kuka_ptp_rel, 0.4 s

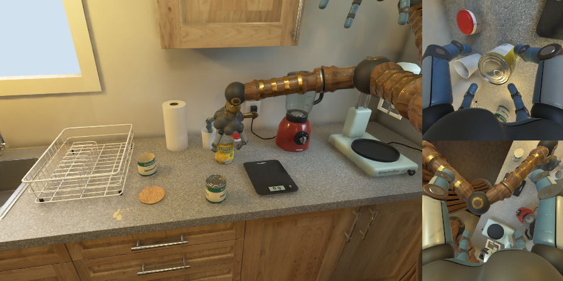R joints 73 108 -32 123 148 -99 143, 342 -208 627, 3 38 -92, 40 -85 -34, 195, tips 0 -110 179, 109 0 179, 0 109 179, -109 0 179. L joints -71 89 103 96 -60 -68 -30, 746 -126 119, 35 -31 -88, -94 -12 -33, 126, tips 0 73 179, 73 0 179, 0 -73 179, -73 0 179. Torso joints 410. Camera 229 686 639, 51 -71 -48, -81 -59 0

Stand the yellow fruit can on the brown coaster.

L: PTP_REL {A1 0.17, A2 -2.20, A3 1.25, A4 -0.82, A5 2.39, A6 0.97, A7 -0.44}
L: GRIP(93.9)
L: SET_thumb({thumb_x 0.0, thumb_y -18.3, thumb_z -0.1})
L: SET_index({index_x -18.2, index_y 0.0, index_z 0.0})
L: SET_middle({middle_x 0.0, middle_y 18.2, middle_z 0.0})
L: SET_ring({ring_x 18.2, ring_y 0.0, ring_z -0.1})
